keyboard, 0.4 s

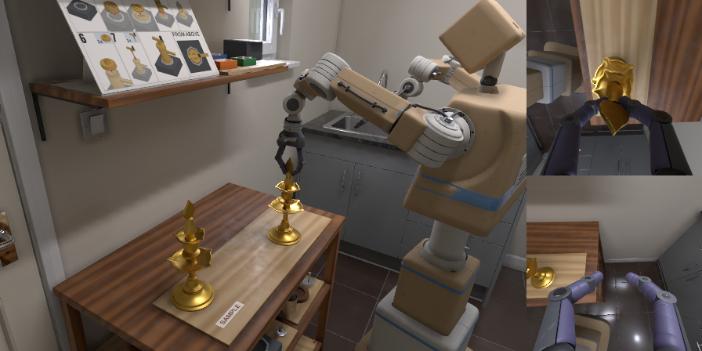R 403 372 1395, -58 71 40, 57 0 82, 33, tips 0 -25 146, 0 24 146. L 109 476 1129, 0 100 0, -87 0 50, 13, tips 0 15 146, 0 -14 146. Base. Camera 1550, 2 40 92, 100 -4 0

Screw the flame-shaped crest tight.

L> e45 x13
